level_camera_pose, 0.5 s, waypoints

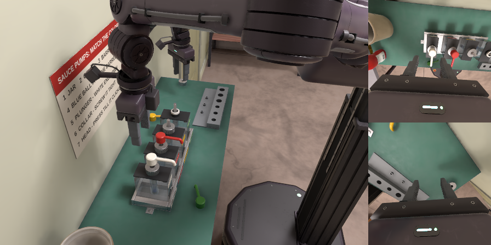R -11 584 1019, 0 100 0, -60 0 80, 51. L -98 441 507, 0 100 0, 22 0 98, 51. Base. Camera 1434, 0 63 77, 100 0 0
R497646505500600500440500580051 L475610377500600500522500598051 B500500500

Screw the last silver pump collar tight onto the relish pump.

R499662531500600500457500590051
